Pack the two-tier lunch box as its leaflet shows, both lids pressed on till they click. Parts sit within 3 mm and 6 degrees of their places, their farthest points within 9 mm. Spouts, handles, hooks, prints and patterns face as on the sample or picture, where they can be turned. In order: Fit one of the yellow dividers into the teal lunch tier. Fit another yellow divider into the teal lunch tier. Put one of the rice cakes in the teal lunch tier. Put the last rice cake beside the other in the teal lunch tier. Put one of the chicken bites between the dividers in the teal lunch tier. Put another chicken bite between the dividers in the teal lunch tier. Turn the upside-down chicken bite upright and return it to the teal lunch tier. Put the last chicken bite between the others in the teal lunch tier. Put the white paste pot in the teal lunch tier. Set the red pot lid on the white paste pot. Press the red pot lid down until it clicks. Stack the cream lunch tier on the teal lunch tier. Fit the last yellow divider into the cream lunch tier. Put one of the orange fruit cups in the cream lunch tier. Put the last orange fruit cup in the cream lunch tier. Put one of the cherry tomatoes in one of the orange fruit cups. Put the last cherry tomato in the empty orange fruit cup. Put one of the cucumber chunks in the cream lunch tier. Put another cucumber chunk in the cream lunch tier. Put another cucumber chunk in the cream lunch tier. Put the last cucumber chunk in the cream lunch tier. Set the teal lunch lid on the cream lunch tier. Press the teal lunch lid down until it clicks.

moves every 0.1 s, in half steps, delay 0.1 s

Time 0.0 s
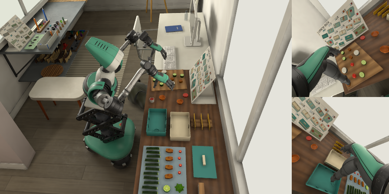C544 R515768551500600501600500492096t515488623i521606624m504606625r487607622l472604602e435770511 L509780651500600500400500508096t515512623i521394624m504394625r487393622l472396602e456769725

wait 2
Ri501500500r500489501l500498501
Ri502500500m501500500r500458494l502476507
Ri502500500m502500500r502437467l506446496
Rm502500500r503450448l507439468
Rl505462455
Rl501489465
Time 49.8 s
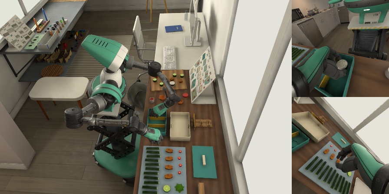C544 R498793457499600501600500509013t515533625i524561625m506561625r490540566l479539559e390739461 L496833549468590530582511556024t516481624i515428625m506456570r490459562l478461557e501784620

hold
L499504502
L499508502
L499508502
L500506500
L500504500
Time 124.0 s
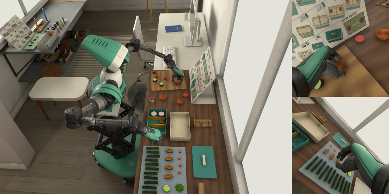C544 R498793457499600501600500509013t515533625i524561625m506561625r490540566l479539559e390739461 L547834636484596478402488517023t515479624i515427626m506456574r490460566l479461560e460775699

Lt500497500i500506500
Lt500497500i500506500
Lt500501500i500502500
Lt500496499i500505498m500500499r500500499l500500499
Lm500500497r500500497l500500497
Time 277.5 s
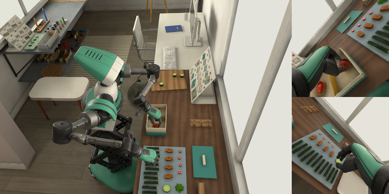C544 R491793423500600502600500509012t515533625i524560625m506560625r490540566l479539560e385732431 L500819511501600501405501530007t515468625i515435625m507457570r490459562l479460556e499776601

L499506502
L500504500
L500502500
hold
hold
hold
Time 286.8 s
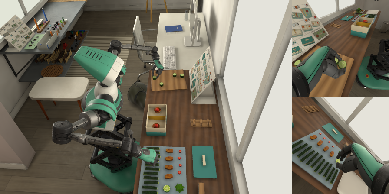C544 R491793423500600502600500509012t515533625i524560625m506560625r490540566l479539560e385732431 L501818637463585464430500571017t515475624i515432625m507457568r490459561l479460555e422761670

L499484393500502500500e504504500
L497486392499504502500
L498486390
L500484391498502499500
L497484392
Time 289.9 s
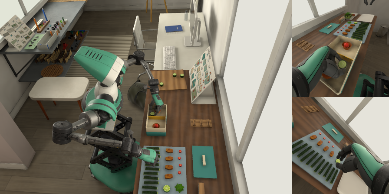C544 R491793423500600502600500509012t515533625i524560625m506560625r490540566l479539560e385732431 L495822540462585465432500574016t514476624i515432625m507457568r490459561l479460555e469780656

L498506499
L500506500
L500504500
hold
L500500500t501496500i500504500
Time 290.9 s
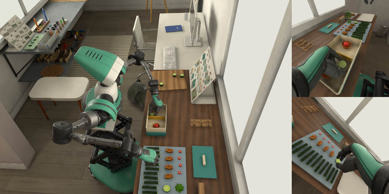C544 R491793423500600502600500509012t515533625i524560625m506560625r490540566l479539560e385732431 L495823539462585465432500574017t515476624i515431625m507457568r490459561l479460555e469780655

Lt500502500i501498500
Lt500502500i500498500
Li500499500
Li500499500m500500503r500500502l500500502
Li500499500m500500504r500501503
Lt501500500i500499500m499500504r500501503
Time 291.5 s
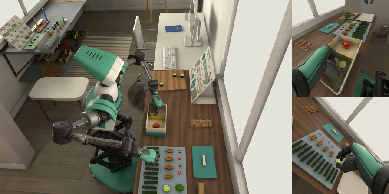C544 R491793423500600502600500509012t515533625i524560625m506560625r490540566l479539560e385732431 L495823539462585465432500574021t514479624i515429625m507457570r490459562l479460556e469780655

Lm499500503r500501503l500500502
Lr500500502
Lr500500502
L500498500l501501501
L504490505
L507478507
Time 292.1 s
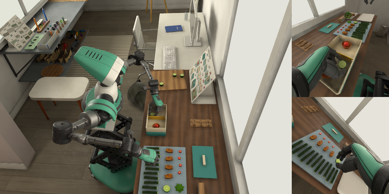C544 R491793423500600502600500509012t515533625i524560625m506560625r490540566l479539560e385732431 L495823540462585465432500574021t515478624i515428625m506457574r490460566l479461559e469780656

L506462506
L505448508e498476506
L507438523500502500500e487470513
L510436544500504500500t500504500i500497500e471470524
L513460572500506500500t500506500i500495500
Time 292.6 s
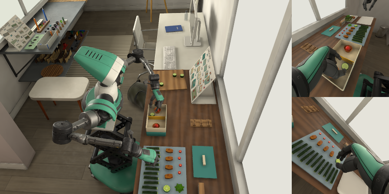C544 R491793423500600502600500509012t515533625i524560625m506560625r490540566l479539560e385731431 L497809545462585465433500574022t515479624i515427625m506457574r490460566l479461559e466774659

L518492594500508500500i500495500
L522508604499510502500
L523510607499512502500
L524510605500512500500
L524510605500510500500
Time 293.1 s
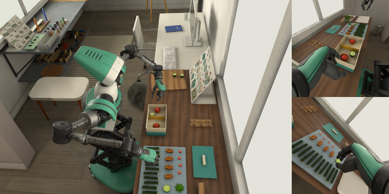C544 R491793423500600502600500509012t515533625i524560625m506560625r490540566l479539560e385732431 L502810571459585468439500580030t515484624i515422625m506457574r490460566l479461559e449770667

L522510604500510500500
L521510605501510498500
L523510607501510498500
L523510607502510501500
L524510605502512501500
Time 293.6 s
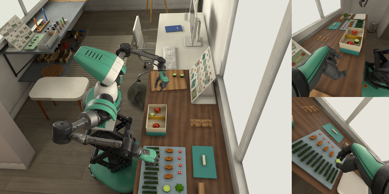C544 R491793423500600502600500509012t515533625i524560625m506560625r490540566l479539560e385732431 L508812599456585471446501584030t515484624i515422625m506457574r490460566l479461559e442767669

L522510604500512500500
L522510604500510500500
L522512604502510501500
L523516602503510499500
L520520595503510499500
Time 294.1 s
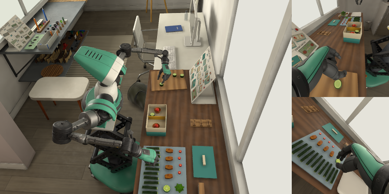C544 R491793423500600502600500509012t515533625i524560625m506560625r490540566l479539560e385732431 L513815624454585475453501588030t515484624i515422625m506457574r490460566l479461559e443768669

L515532566
L507542533502504501500
L502532511
hold
L501500498501500498500
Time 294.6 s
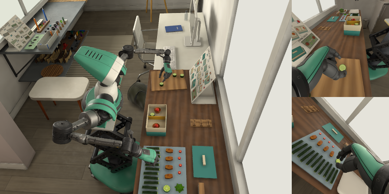C544 R491793423500600502600500509012t515533625i524560625m506560625r490540566l479539560e385732431 L515823637453585477457500590030t515484624i515422625m506457574r490460566l479461559e448772667

hold
hold
L501518498
L502536497499502502500e512502496
L502546497
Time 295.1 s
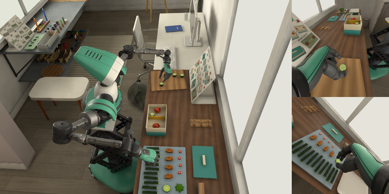C544 R491793423500600502600500509012t515533625i524560625m506560625r490540566l479539560e385732431 L515826636453585478457500591030t515484624i515422625m506457574r490460566l479461559e449772667

L501540498
L498536499
L500524500
L499514502
hold
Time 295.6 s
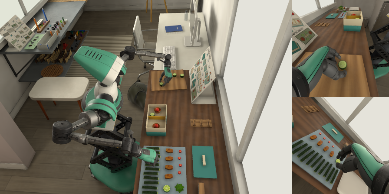C544 R491793423500600502600500509012t515533625i524560625m506560625r490540566l479539560e385731431 L515834636452585478458500591030t515484624i515422625m506457574r490460566l479461559e451774666

hold
Lt500497500i500503500
Lt500495500i500505500
Lt500495500
Lt500496500i500505500
Lt500497500i500505500
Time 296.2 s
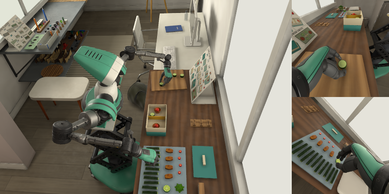C544 R491793423500600502600500509012t515533625i524560625m506560625r490540566l479539560e385731431 L515834636453585478458500591023t515480624i515426625m506457574r490460566l479461559e451774666

Lt500497500i500505500
Lt500497500i500505500
Lt500497500i500505500
Lt500501500i500501500
Lt500497500i500504499m500500499r500500498l500500499
Lm500500497r500500497l500500498
Lt500495499i500504499l500500497
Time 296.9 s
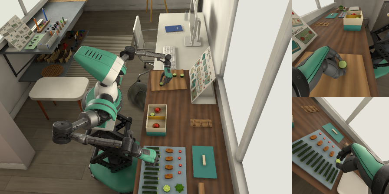C544 R491793423500600502600500509012t515533625i524560625m506560625r490540566l479539560e385731431 L515834636453585478458500591018t515477624i515432625m506457572r490460565l479461558e451774666

Lt500495499i500504499m500500497r500500497
Lt500495499r500499498l500499498
Lm500499498r500499498
L501494498
L500468496
L498440489500502500500
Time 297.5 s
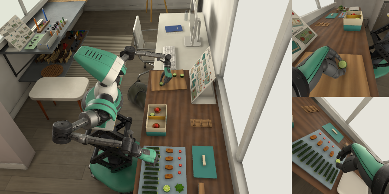C544 R491793423500600502600500509012t515533625i524560625m506560625r490540566l479539560e385731431 L515833636452585478458500591017t515476624i515433625m506456569r490459561l478460555e451774666

L493422467500510500500
L488422440500520500500
L483440414502530501500
L481462396502534501500
L479478387499536502500
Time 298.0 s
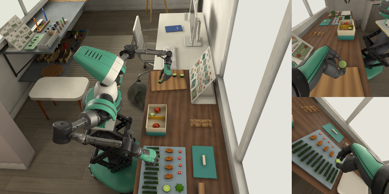C544 R491793423500600502600500509012t515533625i524560625m506560625r490540566l479539560e385731431 L513816622450585487473499596017t515476624i515433625m506456569r490459561l478460555e451771666

L477484386499536502500
L477486386499538502500e556510471
L477484386500538500500
L477484386500536500500
L478486385499536502500
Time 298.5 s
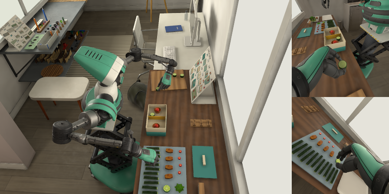C544 R491793423500600501600500509012t515533625i524560625m506560625r490540566l479539560e385732431 L507812593448585504507499600017t515476624i515433625m506456569r490459561l478460555e464774660

L477486386499536502500
L477484386498536499500e575506427
L477484386498536499500e574498417
L477484386500536500500
L474486387500536500500
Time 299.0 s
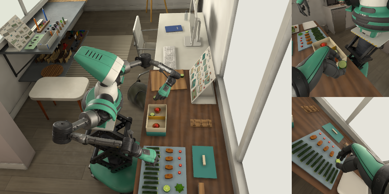C544 R491793423500600501600500509012t515533625i524560625m506560625r490540566l479539560e385732431 L501808563452585521539499592017t515476624i515433625m506456569r490459561l478460555e484777642

L474486387500536500500
L476486388500536500500e547494376
L476486388498536499500e537488370
L475492390498536499500e524486368
L477504398500534500500e511492374
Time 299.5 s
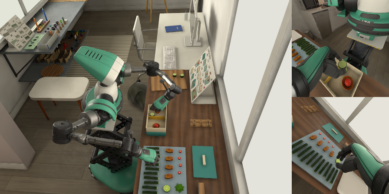C544 R491793423500600501600500509012t515533625i524560625m506560625r490540566l479539560e385731431 L495805532462585537569499572017t515476624i515433625m506456569r490459561l478460555e499775604

L483526430500522500500e501504413
L491542466498510499500
L498532492
hold
L502500501500500500500
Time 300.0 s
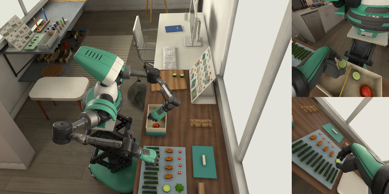C544 R491793423500600502600500509012t515533625i524560625m506560625r490540566l479539560e385732431 L493811522467585541577499564017t515476624i515433625m506456569r490459561l478460555e499777592

L500500500
hold
hold
hold
hold
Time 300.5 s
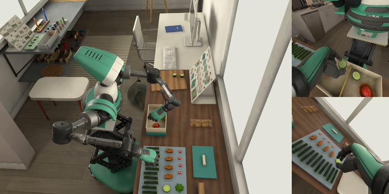C544 R491793423500600502600500509012t515533625i524560625m506560625r490540566l479539560e385732431 L493811522467585541577499564017t515476624i515433625m506456569r490459561l478460555e499777592

L499498502
hold
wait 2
L500522500500494500500
L501544498500490500500
L500554500500492500500
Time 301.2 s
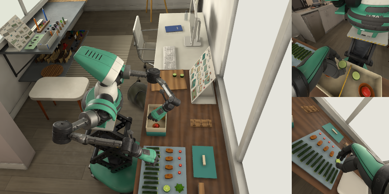C544 R491793423500600502600500509012t515533625i524560625m506560625r490540566l479539560e385732431 L493812522466585541576499565017t515476624i515433625m506456569r490459561l478460555e499778593

L500548500
L500532500
hold
hold
hold
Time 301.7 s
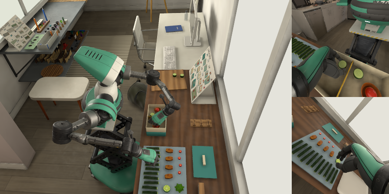C544 R491793423500600502600500509012t515533625i524560625m506560625r490540566l479539560e385732431 L493822522465585539574499568017t515476624i515433625m506456569r490459561l478460555e498783594

hold
L500502500
L498506499
L498508499
L500506500
L500504500
hold
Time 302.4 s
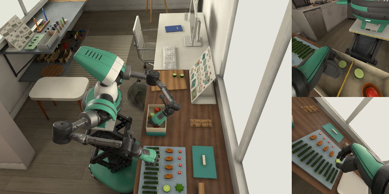C544 R491793423500600502600500509012t515533625i524560625m506560625r490540566l479539560e385732431 L493824522465585539574499568017t515476624i515433625m506456569r490459561l478460555e497784593

hold
hold
Lt499498500i500502500
Lt499500500i500501500
Lt500501500i500499500
Lt501502500i500498500
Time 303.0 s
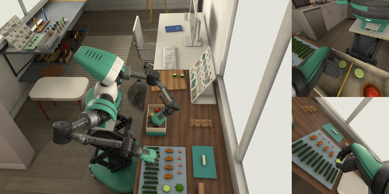C544 R491793423500600502600500509012t515533625i524560625m506560625r490540566l479539560e385732431 L493824522465585539574499568018t514477624i515432626m506456569r490459561l478460555e497784593

Lt501502500i500497500
Li500498500
Li500498500m500500502r500500502l500500501
Lm500501503l501501503
Lm500501504r500500502
Lr500500502l501501502
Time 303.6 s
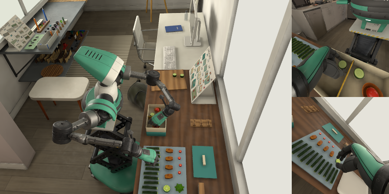C544 R491793423500600502600500509012t515533625i524560625m506560625r490540566l479539560e385732431 L493824522465585539574499568022t515479624i515428626m506456570r490460563l478460557e497784593

Lm500500502r500500502l500500502
Lm500499502r500500502
hold
L501494498e503490499
L506484494
L507466493
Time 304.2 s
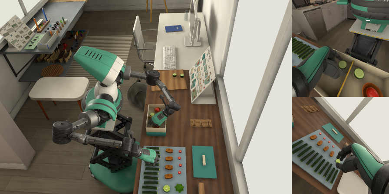C544 R491793423500600502600500509012t515533625i524560625m506560625r490540566l479539560e385732431 L493822521465585539574499568022t515479624i515428626m506456574r490460566l479461560e498782593

L503448495
L506438513497498498500
L513432539494496494500
L522446570489492491500t500505500i500495500e503474585
L530474595485490486500
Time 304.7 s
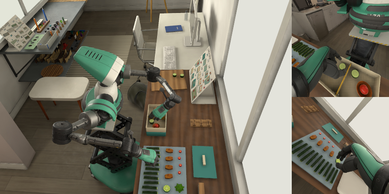C544 R491793423500600502600500509012t515533625i524560625m506560625r490540566l479539560e385732431 L496808528467588535572499570024t515480624i515427626m506456574r490460566l479461560e499776602

L535498610484488485500
L537506613484488485500i500498500
L535506612485488483500e459498618
L535506610486488481500
L535506610486488481500
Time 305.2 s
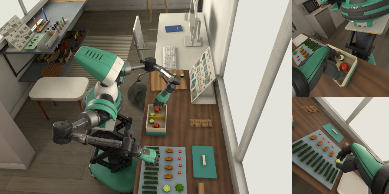C544 R491793423500600502600500509012t515533625i524560625m506560625r490540566l479539560e385732431 L506809556479596518563500577030t515484624i515422626m506456574r490460566l479461560e490776633

L537508611486488481500
L535508612486488481500
L535506612486488481500e431488575
L535506610486488481500
L535506610487488480500
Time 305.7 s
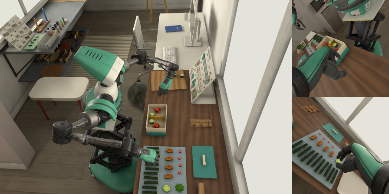C544 R491793423500600502600500509012t515533625i524560625m506560625r490540566l479539560e385732431 L515811582493600504555501584030t515484624i515422626m506456574r490460566l479461560e476776651

L535508610488488478500
L535508610490488479500
L535508610490488479500
L535508610490488479500
L535508610488486478500
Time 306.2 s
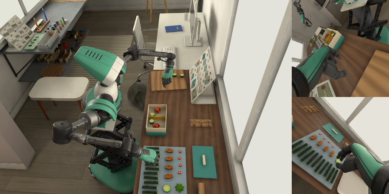C544 R491793423500600502600500509012t515533625i524560625m506560625r490540566l479539560e385732431 L526813613514599492545501589030t515484624i515422626m506456574r490460566l479461560e456772664

L536508608489486476500
L536508608491488477500
L535508610492488479500
L535508610492488476500
L536508608492488476500
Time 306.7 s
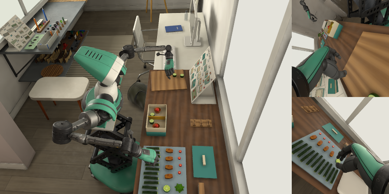C544 R491793423500600502600500509012t515533625i524560625m506560625r490540566l479539560e385732431 L536815641535593486534502594030t515484624i515422626m506456574r490460566l479461560e449771667

L534510607493488477500
L534512604493488477500e515502495
L528524586496488481500
L518538554499492487500
L508542524
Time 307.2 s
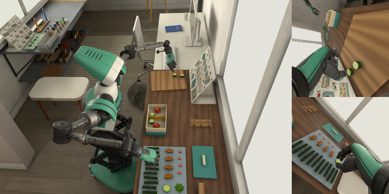C544 R491793423500600502600500509012t515533625i524560625m506560625r490540566l479539560e385732431 L544819664551585485526502597030t515484624i515422626m506456574r490460566l479461560e451772666

hold
hold
hold
hold
L500500500
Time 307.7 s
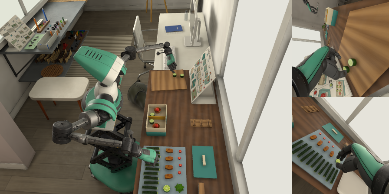C544 R491793423500600502600500509012t515533625i524560625m506560625r490540566l479539560e385732431 L544823666552584485525501597030t515484624i515422626m506456574r490460566l479461560e453773666

L500504500
L498518496
L496534495503500499500
L497542498
L497540501502500501500
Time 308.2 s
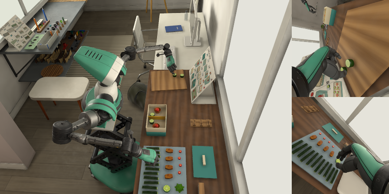C544 R491793423500600502600500509012t515533625i524560625m506560625r490540566l479539560e385732431 L544828665552584486525500597030t515484624i515422626m506456574r490460566l479461560e452774666

L500532500
L500526500
L501514498
hold
hold
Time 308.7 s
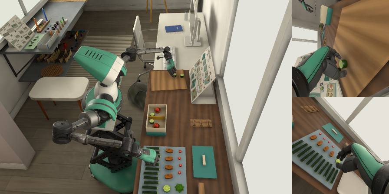C544 R491793423500600502600500509012t515533625i524560625m506560625r490540566l479539560e385732431 L544835665552585486525500597030t515484624i515422626m506456574r490460566l479461560e453776665

Lt500497500i500503500
Lt500494500i500505500
Li500505500
Lt500495500i500506500
Lt500496500i500506500
Lt500496500i500506500
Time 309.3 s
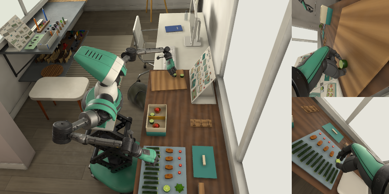C544 R491793423500600502600500509012t515533625i524560625m506560625r490540566l479539560e385732431 L544835665552585486525500597019t515477624i515430626m506456574r490460566l479461560e453776665

Lt500496500i500506500
Lt500498499i500504499
Lt500496499i500505498m500500498r500500498l500500498
Lt500494499i500506499m500500497r500500497
Lt500493499m500500497l501500497
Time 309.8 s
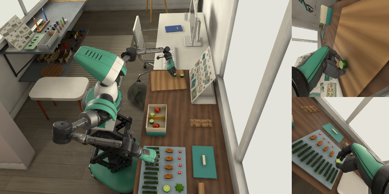C544 R491793423500600502600500509012t515533625i524560625m506560625r490540566l479539560e385732431 L544835665552585486525500597017t515477624i515433625m506456573r490460564l478461558e453776665

Lm500500497r500500497
Lm500500497r500499498l500499498
hold
hold
L498470496
L496440488500502500500
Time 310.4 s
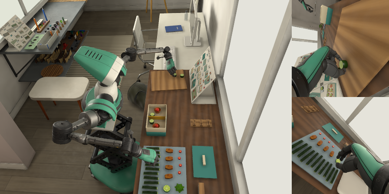C544 R491793423500600502600500509012t515533625i524560625m506560625r490540566l479539560e385732431 L544834665551585486525500597017t515476624i515432626m506456569r490459561l478460556e453776665

L489424462500506500500
L481430433500510500500
L474450410500514500500
L473470397500514500500
L470484391499516502500
